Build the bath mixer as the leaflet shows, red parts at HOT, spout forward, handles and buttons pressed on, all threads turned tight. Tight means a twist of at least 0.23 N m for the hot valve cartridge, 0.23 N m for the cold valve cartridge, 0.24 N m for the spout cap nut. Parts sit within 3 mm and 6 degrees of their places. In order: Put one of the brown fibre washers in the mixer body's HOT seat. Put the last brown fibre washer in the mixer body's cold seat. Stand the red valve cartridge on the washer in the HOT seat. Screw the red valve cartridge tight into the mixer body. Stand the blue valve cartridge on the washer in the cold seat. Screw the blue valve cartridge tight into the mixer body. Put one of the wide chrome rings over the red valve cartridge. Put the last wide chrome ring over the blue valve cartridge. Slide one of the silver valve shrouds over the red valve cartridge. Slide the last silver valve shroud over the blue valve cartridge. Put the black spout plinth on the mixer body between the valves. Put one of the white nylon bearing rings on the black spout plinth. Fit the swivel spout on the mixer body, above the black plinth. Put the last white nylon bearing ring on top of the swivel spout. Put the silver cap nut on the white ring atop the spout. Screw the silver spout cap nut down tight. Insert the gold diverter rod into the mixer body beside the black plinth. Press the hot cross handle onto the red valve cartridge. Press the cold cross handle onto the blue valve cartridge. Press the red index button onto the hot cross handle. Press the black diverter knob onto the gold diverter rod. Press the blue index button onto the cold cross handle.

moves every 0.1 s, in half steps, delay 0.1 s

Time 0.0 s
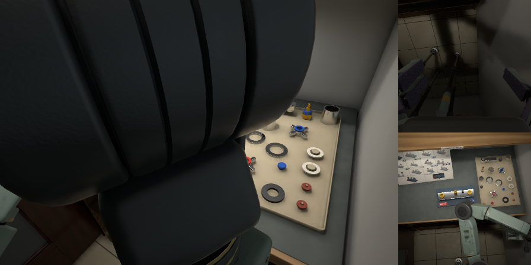C536 R497564267500600500579500439120e451526342

hold
B504499501
B514497503
B528495507
B542493510
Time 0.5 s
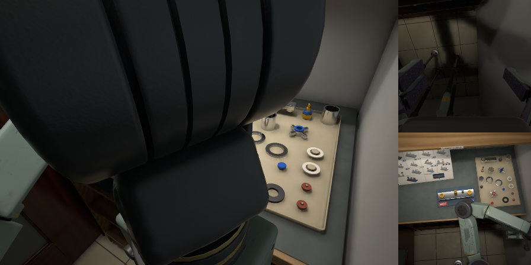C536 R500564272500600500580500439120e454526346

B553491513
B558490514
B561489514
B560489514
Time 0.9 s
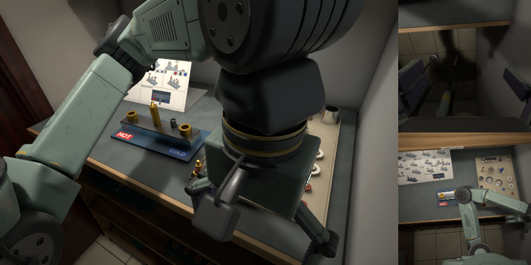C536 R516564293500600500582500443120e467526365

B555490513
B545492511
B534494508
B520497505
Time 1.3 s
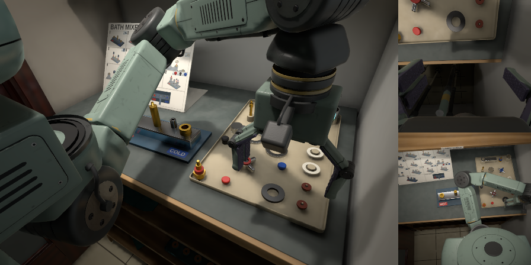C536 R529564312500600500584500445120e478526382

hold
hold
hold
hold
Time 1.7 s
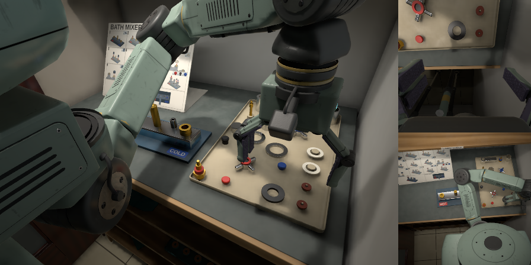C536 R530564313500600500584500446120e478526384

hold
hold
R506498505500500500460
R515498511500500500460
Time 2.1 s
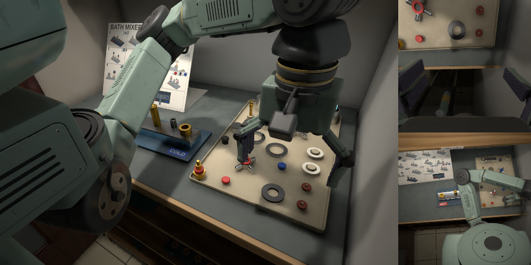C536 R530564313500600500584500446119e478526384

R524512517500500500460
R531532522500500500460
R542552531500500500460
R548562537500500500460
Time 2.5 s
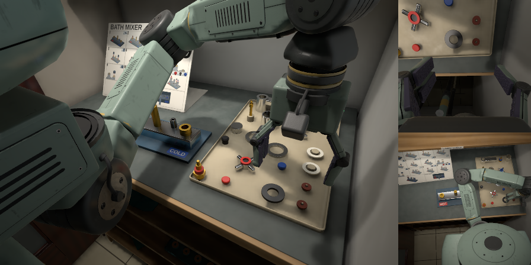C536 R537570318500600500584500446088e480530385

R548564537500500500460
R547562535502500499460
R541554530502500499460
R533544525500500497467
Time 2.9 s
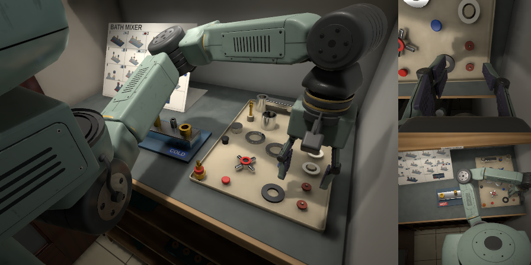C536 R547583326499600500584501446051e483538386

R523530518
R517520513
R509510506
hold
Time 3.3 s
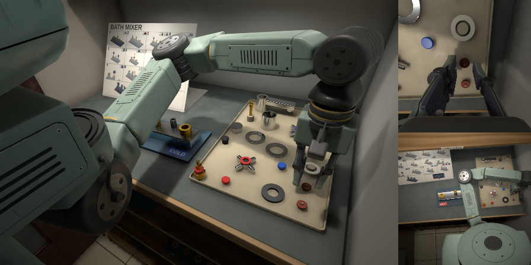C536 R551588328500600500584500446028e483541387

hold
hold
hold
R499504498
R499510498
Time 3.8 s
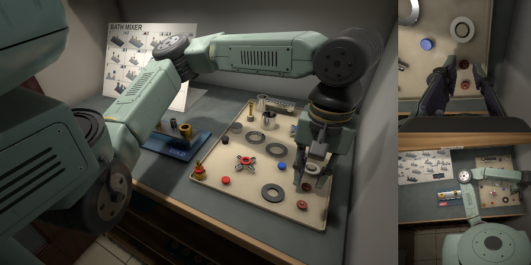C536 R551588328500600500584500446028e483541387

R499516498
R498516501
R498512501
R500506500
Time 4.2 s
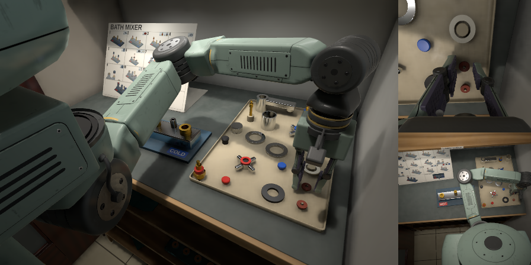C536 R550591328500600500584500446028e483542387

hold
hold
R500500500500500500489
hold
hold
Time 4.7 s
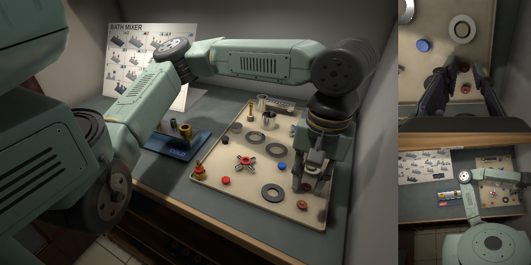C536 R550591328500600500584500446025e483542387

hold
hold
hold
R498486501
R494470505
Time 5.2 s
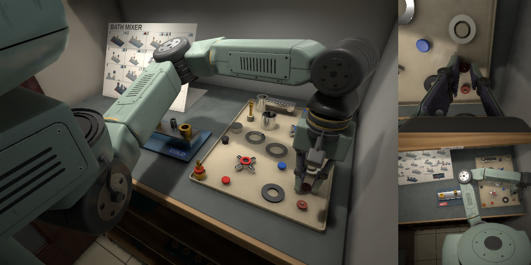C536 R550591328500600500584500446018e483542387

R483462510
R470464519
R451470531
R430472543e409466514
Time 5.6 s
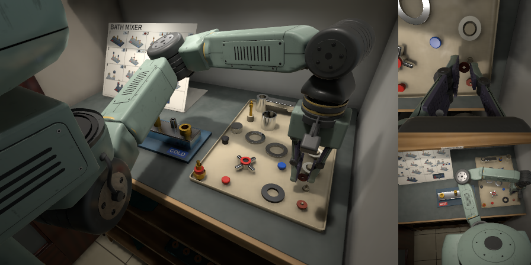C536 R546584331501600500584500446018e476539389

R417472552e388466512
R410470557
R409472558e379492503
R409472558e375480491
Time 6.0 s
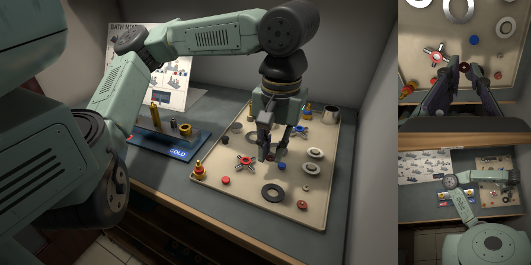C536 R528578342501600500584499446018e451535391

R406470558e375488484
R408470557e376486471
R410472557500500503500e380490463
R409470558e382486452
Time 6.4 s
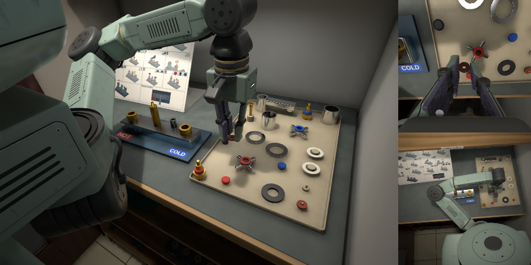C536 R509571355501600500584499446018e423532386

R410472557e389494449
R407470559e394490438
R408472557e404484428
R409470558e411482424
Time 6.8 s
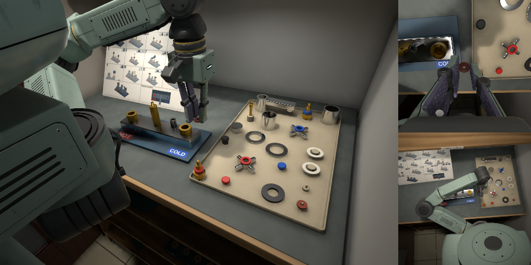C536 R489565367501600500584499446018e400530373

R410472557e424480422
R410474557e437490430
R409480558e444492429
R407490559e451506442
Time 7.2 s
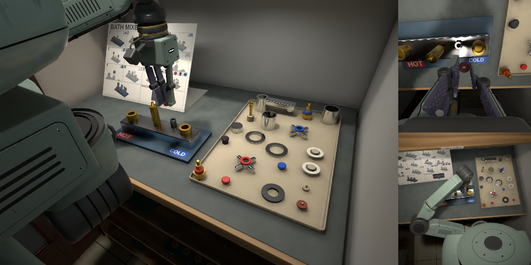C536 R470559379501600500584499446018e385528357

R414502555e459504446
R422514549e467502450
R427530545e470518462
R434544542e472534475
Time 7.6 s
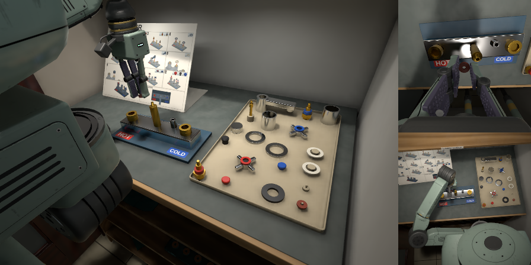C536 R452560390500600500584499446018e377531347

R445554537e478516469
R460550526e483504470
R476540515e490506483
R489530508
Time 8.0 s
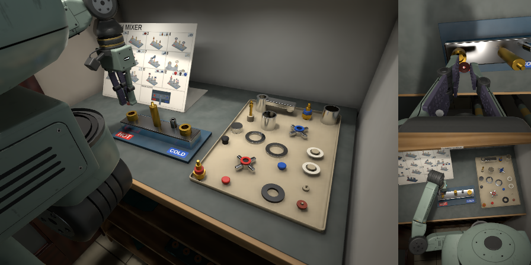C536 R441571397500600500584500446018e373534342

R497518502
hold
hold
hold
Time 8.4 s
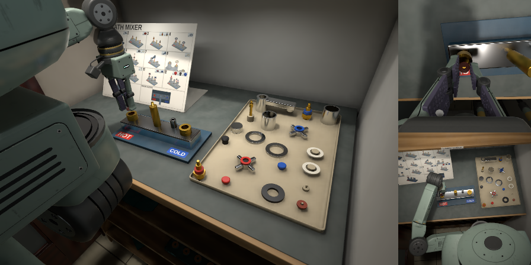C536 R440574398500600500584500446018e373535342

R501508502
R501518504
R501518504
R501514502
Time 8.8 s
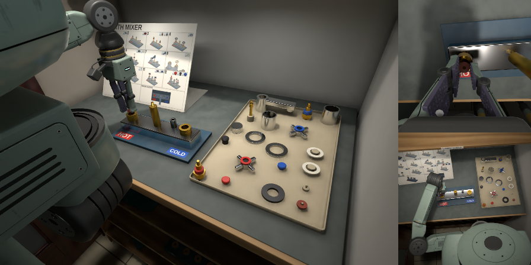C536 R440577398500600500584500446018e373537342

R500510500
R500508500
R500504500
hold
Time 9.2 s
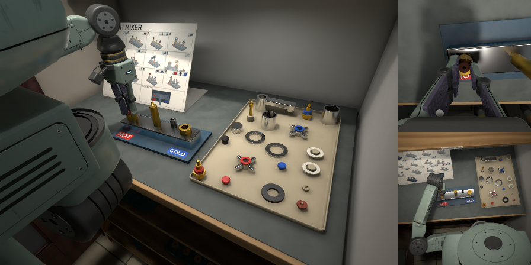C536 R440578398500600500584500446018e372538342

hold
R500500500500500500508
hold
hold
hold
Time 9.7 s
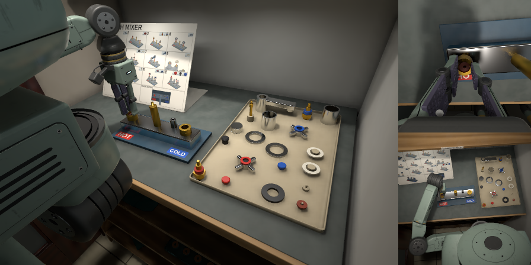C536 R440578398500600500584500446026e372538342

hold
hold
R503486498
R506468495
R518452484500500500503
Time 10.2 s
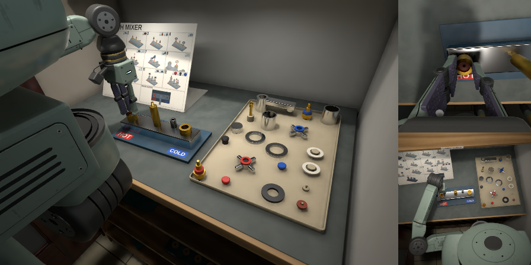C536 R441576398500600500584500446026e373536342

R531442475
R544438466e521452505
R554438459e525448507
R557452456e524456510
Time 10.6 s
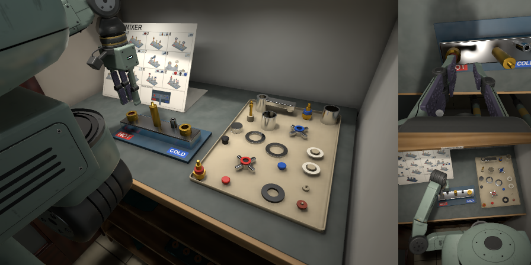C536 R448564392500600500584500446029e377527344

R557474456e522480521
R569490448e525496539
R580498437e533502553
R585510434e539496554
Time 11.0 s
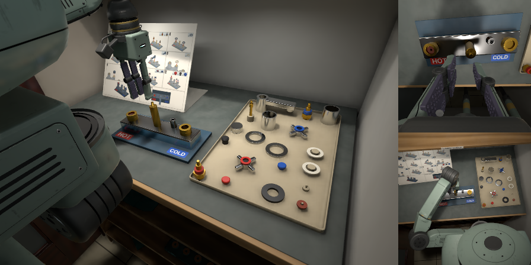C536 R462559381500600500584501446029e383524351

R585520434e545494556
R587526435e555504569
R585528434e562496566
R587530433e571480555
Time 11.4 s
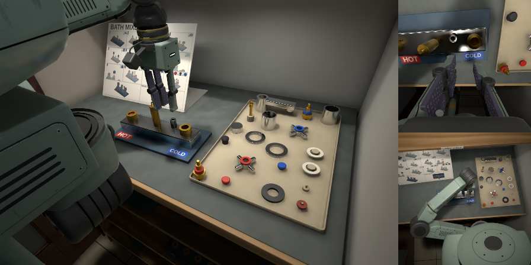C536 R480563367499600500584501446029e395522364

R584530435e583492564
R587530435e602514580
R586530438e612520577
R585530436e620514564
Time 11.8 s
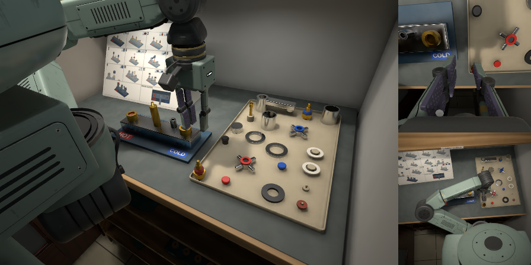C536 R498569353499600500584501446029e415522378

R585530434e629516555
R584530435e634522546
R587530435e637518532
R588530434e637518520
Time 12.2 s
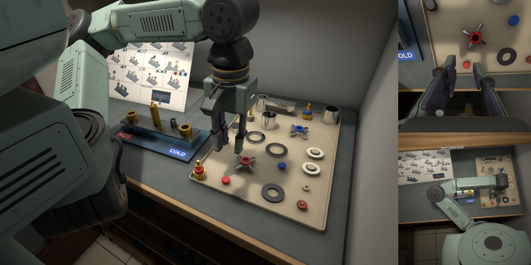C536 R516575339499600500584501446029e444525387

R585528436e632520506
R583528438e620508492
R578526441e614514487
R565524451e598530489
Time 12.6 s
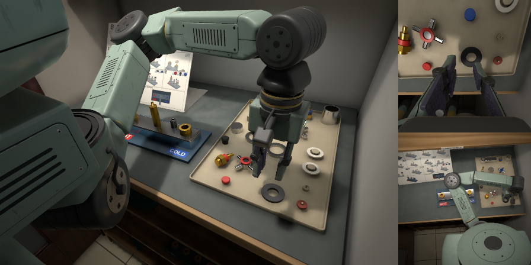C536 R534581326499600500584501446029e471528386

R554526461e577526487
R534524475e545514490
R521520485
R508512494
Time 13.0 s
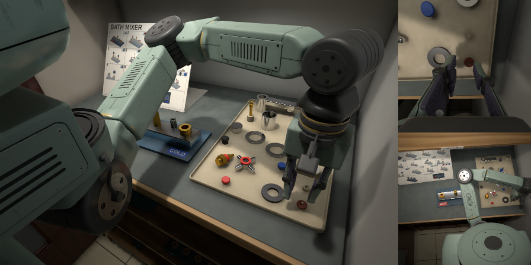C536 R543586318499600500584501446029e483531384

hold
R501500502
hold
R500502500
R500506500
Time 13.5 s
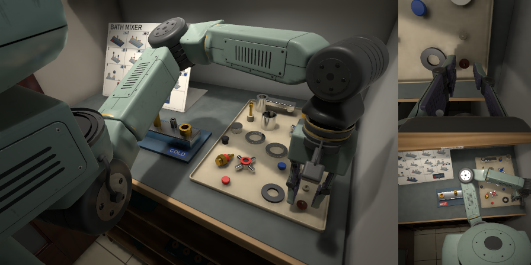C536 R544587318500600500584500446029e483532384

R500510500
R500516500
R500518500
R500512500
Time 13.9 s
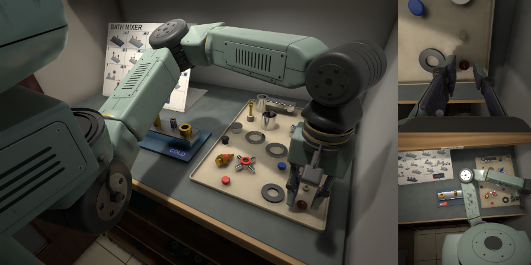C536 R544590318500600500584500446029e484533385

hold
R500502500
R500500500500500500488
R500500500
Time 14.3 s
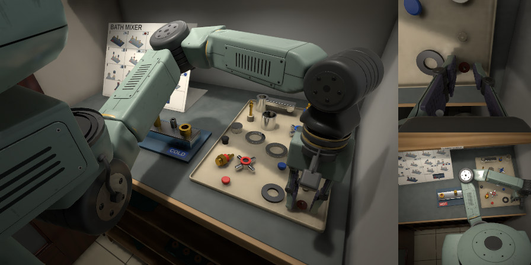C536 R544591317500600500584500446029e484533385

hold
hold
hold
hold
R498486501
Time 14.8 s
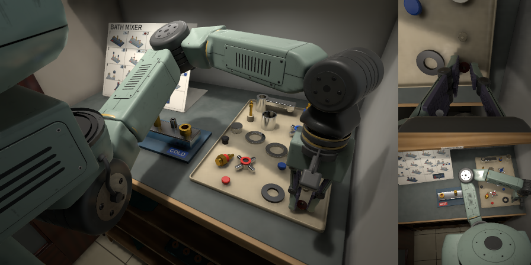C536 R544591317500600500584500446018e484533385

R495472504
R488466511
R478468521
R461474538
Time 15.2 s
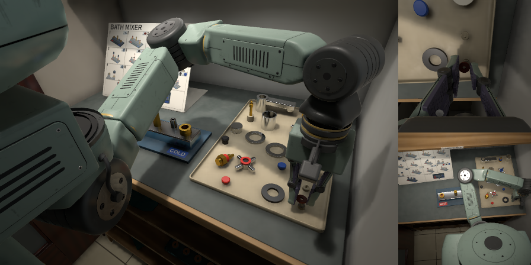C536 R542586319500600500584500446018e480531385

R446480551
R434482562
R429482569
R424482572
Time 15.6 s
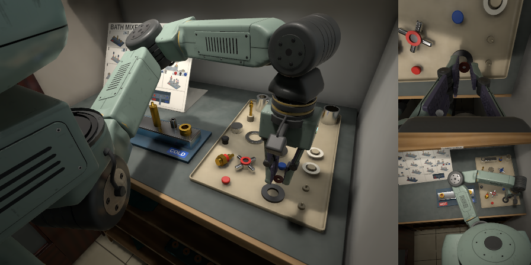C536 R531581331501600500584499446018e461534391

R421482572e384518507
R422480573e373496491
R420480574e374492479
R424480572e376486468
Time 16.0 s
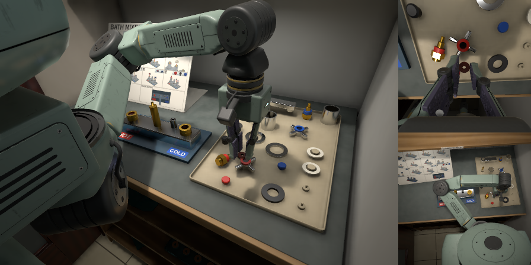C536 R514577346501600500584499446018e434536390

R424482572e377480456
R421480572e385484450
R424480569e401490448
R432484563e418488448
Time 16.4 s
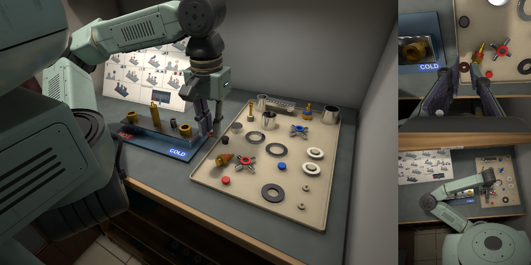C536 R497573361501600500584499446018e409533380

R444488555e438496458
R456496542e454494464
R466506532e463488465
R480514520e476492478
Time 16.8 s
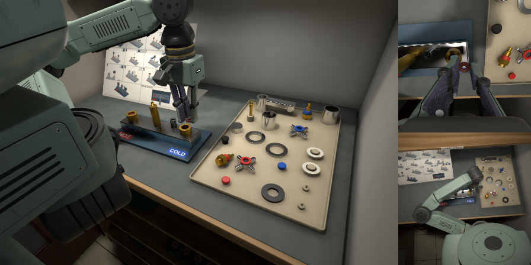C536 R486571372500600500584499446018e398532371

R490518510e490504493
R496514505
hold
hold
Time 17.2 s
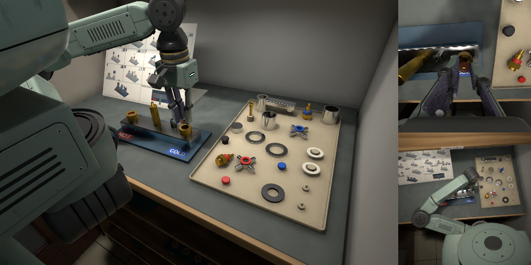C536 R484574374500600500584500446018e396533370

R502508499
R502518499
R500518500
R500514500
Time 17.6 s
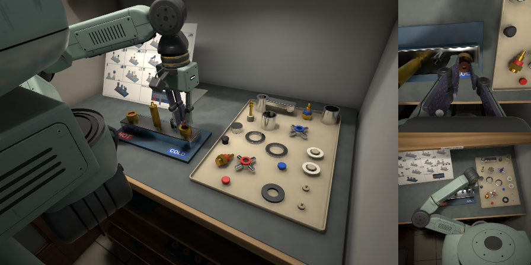C536 R484577374500600500584500446018e396534371

R500510500
R500508500
hold
R500502500
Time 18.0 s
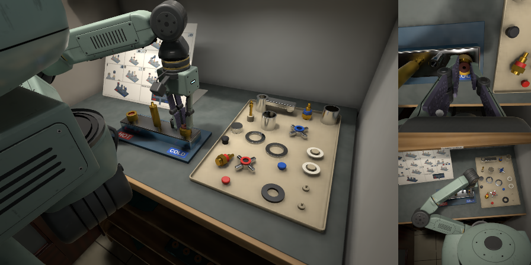C536 R484578374500600500584500446018e396535371

hold
hold
R500500500500500500508
hold
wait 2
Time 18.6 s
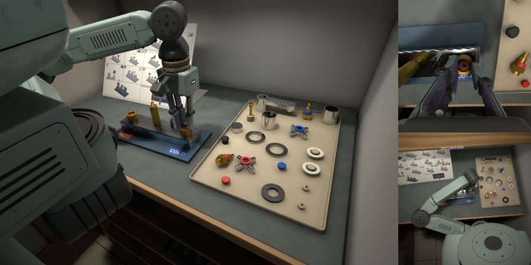C536 R484578374500600500584500446026e396535371

hold
hold
R502496499500486500500
R503490498502470499510
R503486498503462498500
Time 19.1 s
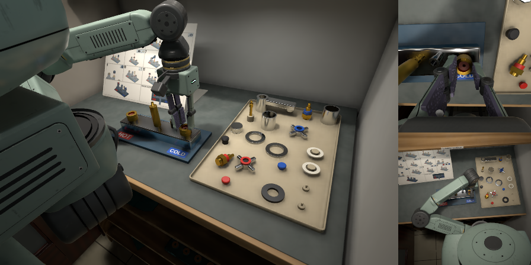C536 R485577374500600500589500455026e396533370

R505488496503462498500
R506490495503462500500e504462485
R508492494503462500500
R508494494502462499500e508484497
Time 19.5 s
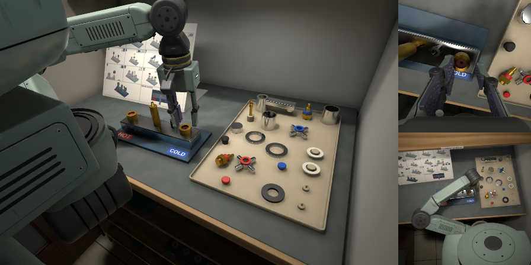C536 R486575373500600503598501482036e396525367

R509498491502464499500e510504510
R511500492502462499500e511498509
R513500491503462500500e514494509
R512500489503464500500e517500513
